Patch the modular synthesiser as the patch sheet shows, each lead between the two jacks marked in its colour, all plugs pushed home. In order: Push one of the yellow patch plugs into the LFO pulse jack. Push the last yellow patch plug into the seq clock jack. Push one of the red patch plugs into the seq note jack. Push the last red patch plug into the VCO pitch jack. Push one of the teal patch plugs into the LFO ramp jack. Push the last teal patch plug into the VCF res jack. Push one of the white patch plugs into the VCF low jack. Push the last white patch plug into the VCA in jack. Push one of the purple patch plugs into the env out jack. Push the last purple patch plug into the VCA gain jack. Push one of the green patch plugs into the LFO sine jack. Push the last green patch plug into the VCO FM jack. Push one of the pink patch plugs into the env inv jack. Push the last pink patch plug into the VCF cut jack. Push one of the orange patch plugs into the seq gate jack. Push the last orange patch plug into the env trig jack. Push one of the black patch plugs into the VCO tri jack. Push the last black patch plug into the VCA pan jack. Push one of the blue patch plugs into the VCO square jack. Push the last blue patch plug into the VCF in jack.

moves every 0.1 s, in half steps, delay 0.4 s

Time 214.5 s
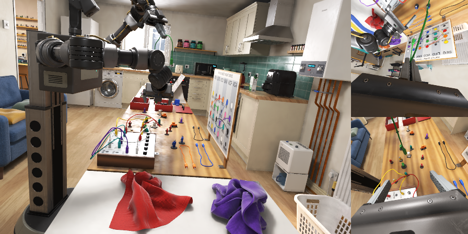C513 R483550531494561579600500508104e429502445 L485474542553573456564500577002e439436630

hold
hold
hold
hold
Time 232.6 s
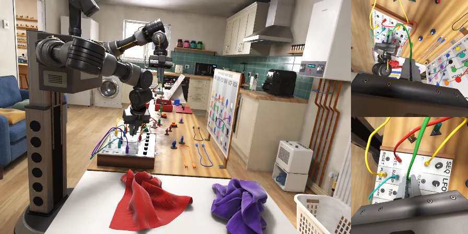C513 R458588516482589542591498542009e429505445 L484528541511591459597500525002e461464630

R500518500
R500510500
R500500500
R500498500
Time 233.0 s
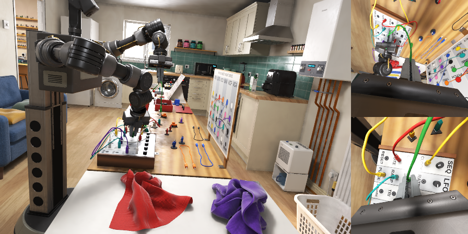C513 R458589516482589542591498542009e430504445 L484528541511590459597500525002e461464630

hold
hold
hold
hold
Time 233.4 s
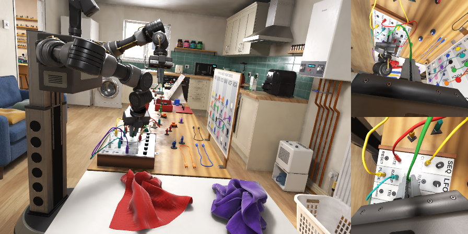C513 R458589516482589542591499542009e430505445 L484529541510591459597500525002e461464630

R500498500500500500510
hold
hold
hold
R500498500
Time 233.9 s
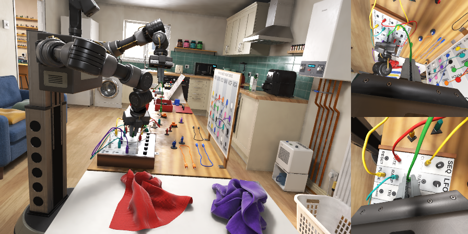C513 R458589516482589542591499542009e430505445 L484529541510591459597500525002e461464630

R502486493
R506470485
R509452478
R511438474
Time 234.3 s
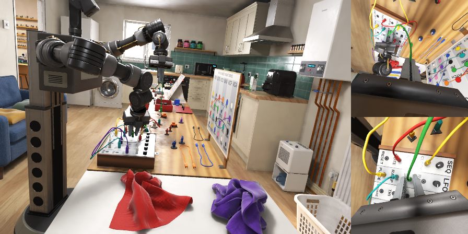C513 R458589516482589542591499542019e430504445 L484529541510591459597500525002e461464630

R514420472
R519410473
R544414492501504502500e506448511
R572430516502510503508e533458537
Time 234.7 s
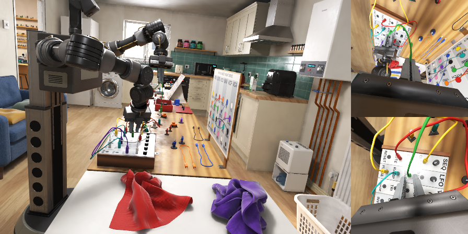C513 R460581512482589542591498541019e428500443 L484529541510591459597500525002e461464630

R593452537502516503500e554474557
R600472549502518503515e561488567
R592486548504516502500e555492566
R578490544504514502508e546496558
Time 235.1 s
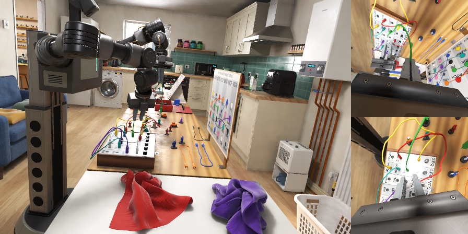C513 R467565510483588543592498539021e428490445 L484528541511591459597500525002e461463630

R556492530503510500500
R540494523503508500500
R521498511
hold
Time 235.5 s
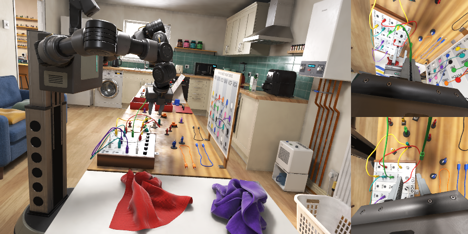C513 R485561519486587547596500529044e439488458 L484529541510591459597500525002e461464630

hold
R500500500
hold
hold
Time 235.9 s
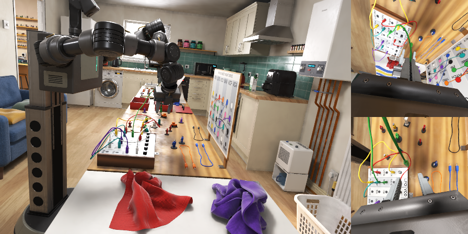C513 R491560522487586549597500526044e442489462 L484529541510591459597500525002e461464630

R497500512500500500495
R492500526497500500491
R489500538
R488498544499500498488
R490498540
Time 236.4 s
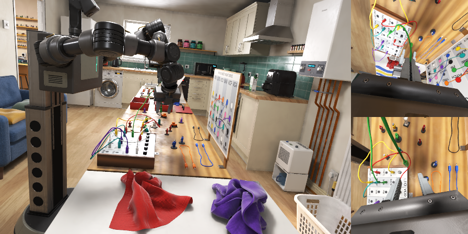C513 R491560522487586549597500525044e442489462 L484529541510591459597500525002e461464630

R492500529
R495500516
hold
hold
